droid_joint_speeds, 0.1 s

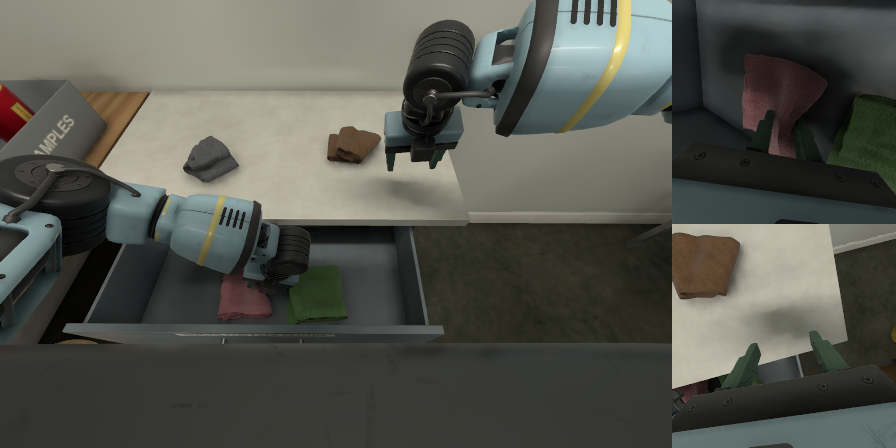R joints 131 30 -104 100 -99 82 -107, 561 -147 894, 25 -13 -96, -4 -99 13, 69. L joints 106 19 -121 100 68 -89 91, 403 187 649, 0 51 -86, 0 -86 -51, 28. Torso joints 363. Base. Head 0 58. Camera 198 0 1249, 53 0 -85, 0 -100 0

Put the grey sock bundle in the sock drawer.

[0.00, 0.00, 0.00, 0.00, 0.00, 0.00, 0.00, 0.37, 0.04, -0.02, 0.06, 0.05, 0.06, -0.07, 0.02, 0.75, 0.000, 0.000, 0.000, 0.00, 0.00, 0.00]
